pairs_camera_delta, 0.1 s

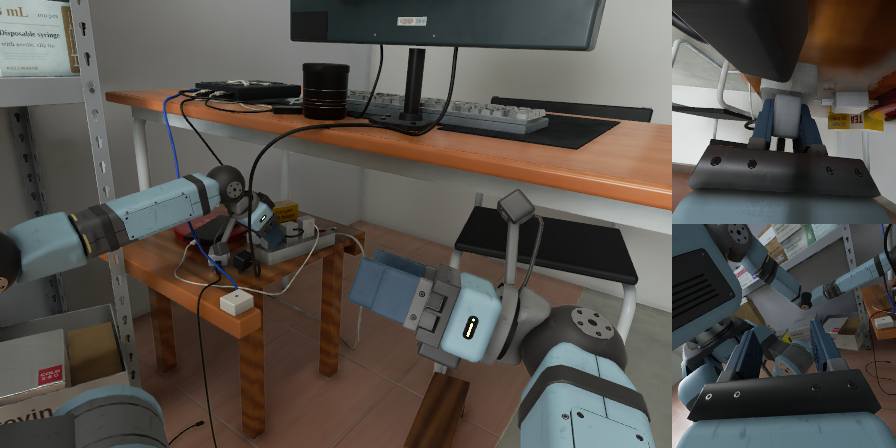R 36 48 414, -91 -34 22, 25 -5 97, 60. L -143 26 1007, 42 59 69, -68 -30 67, 25. Camera 444, 4 -93 -36

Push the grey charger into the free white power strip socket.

R: position x=+0 y=+0 z=+0 | L: rotation rx=-0.4 ry=+0.0 rz=+0.2 grip=+19
